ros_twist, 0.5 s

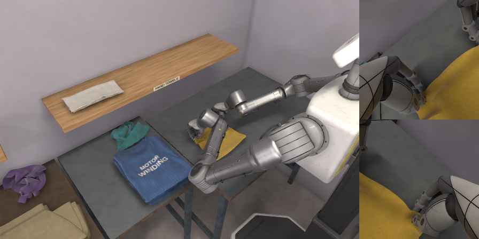R 644 -82 26, -9 -1 -100, 99 10 -9, 0, tips 18 46 132, 24 63 135, 7 62 135, -11 58 132. L 626 98 28, -9 0 -100, -100 4 9, 0, tips 18 -48 132, 25 -63 135, 6 -63 135, -11 -59 132. Base. Camera -146 858 1139, 57 -47 -67, -63 -77 0

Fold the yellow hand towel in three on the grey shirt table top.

right_twist: {linear: {x: 0.000, y: 0.000, z: 0.000}, angular: {x: 0.00, y: 0.00, z: 0.00}}
right_gripper: {position: 0.000}
right_thumb: {thumb_x: 0.000, thumb_y: 0.000, thumb_z: 0.000}
right_index: {index_x: 0.000, index_y: 0.000, index_z: 0.000}
right_middle: {middle_x: 0.000, middle_y: 0.000, middle_z: 0.000}
right_ring: {ring_x: 0.000, ring_y: 0.000, ring_z: 0.000}
left_twist: {linear: {x: 0.000, y: -0.001, z: 0.003}, angular: {x: 0.00, y: 0.00, z: 0.00}}
left_gripper: {position: 0.000}
left_thumb: {thumb_x: 0.000, thumb_y: -0.002, thumb_z: -0.001}
left_index: {index_x: -0.001, index_y: 0.004, index_z: -0.001}
left_middle: {middle_x: 0.000, middle_y: 0.002, middle_z: 0.001}
left_ring: {ring_x: 0.000, ring_y: 0.000, ring_z: 0.000}
cmd_vel: {linear: {x: 0.000, y: 0.000}, angular: {z: 0.000}}
